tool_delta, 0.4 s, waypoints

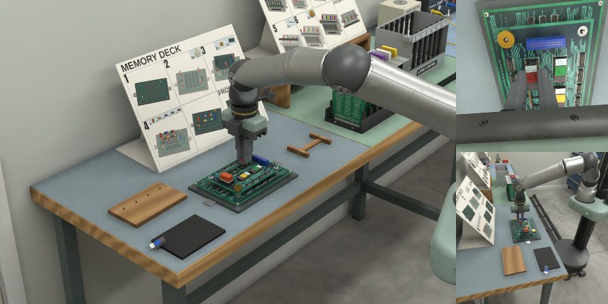R 24 944 1683, -1 100 0, 73 0 -68, 13. Base. Camera 1004, -1 48 88, 100 2 0

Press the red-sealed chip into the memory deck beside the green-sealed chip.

R501501502499501500487 B500500500
